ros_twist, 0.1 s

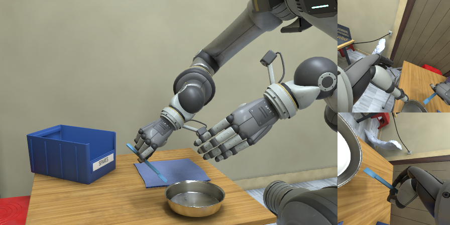R 623 -173 666, 47 -34 -81, 65 76 5, 1, tips 14 28 90, 15 47 92, 5 38 53, -9 36 47, -18 35 42. L 535 57 787, 37 -71 -59, -82 -55 15, 81, tips 13 10 103, 18 -89 104, 3 -89 105, -11 -90 102, -24 -88 86. Camera 800 595 952, -30 -93 -20, -95 31 0

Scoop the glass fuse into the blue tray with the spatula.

right_twist: {linear: {x: -0.054, y: 0.027, z: 0.013}, angular: {x: -0.25, y: -0.20, z: 0.64}}
right_gripper: {position: 0.000}
right_thumb: {thumb_x: 0.000, thumb_y: 0.000, thumb_z: 0.000}
right_index: {index_x: 0.000, index_y: 0.000, index_z: 0.000}
right_middle: {middle_x: 0.000, middle_y: 0.000, middle_z: 0.000}
right_ring: {ring_x: 0.000, ring_y: 0.000, ring_z: 0.000}
right_little: {little_x: 0.000, little_y: 0.000, little_z: 0.000}
left_twist: {linear: {x: 0.000, y: -0.001, z: 0.000}, angular: {x: 0.00, y: 0.00, z: 0.00}}
left_gripper: {position: 0.081}
left_thumb: {thumb_x: 0.000, thumb_y: 0.000, thumb_z: 0.000}
left_index: {index_x: 0.000, index_y: 0.000, index_z: 0.000}
left_middle: {middle_x: 0.000, middle_y: 0.000, middle_z: 0.000}
left_ring: {ring_x: 0.000, ring_y: 0.000, ring_z: 0.000}
left_little: {little_x: 0.000, little_y: 0.000, little_z: 0.000}
